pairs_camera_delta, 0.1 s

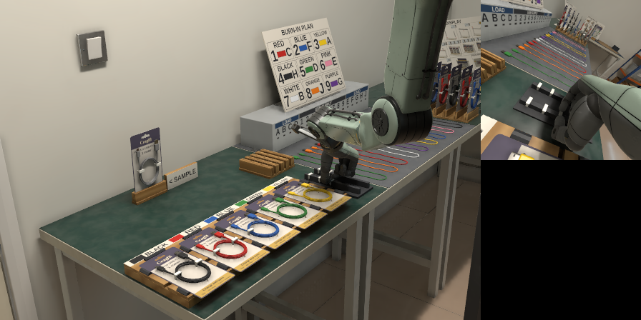R 274 64 1649, -8 88 46, 71 -27 64, 4, tips 22 38 129, 25 69 131, 8 53 85, -13 48 75. Base. Camera 679, -4 -93 -37

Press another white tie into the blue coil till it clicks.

position x=+0 y=+0 z=+0 grip=-4 thumb thumb_x=+0 thumb_y=+7 thumb_z=-2 index index_x=+1 index_y=-7 index_z=-4 middle middle_x=+0 middle_y=+0 middle_z=-4 ring ring_x=+0 ring_y=+0 ring_z=-2 | base forward=+0 left=+0 turn_left=+0.0
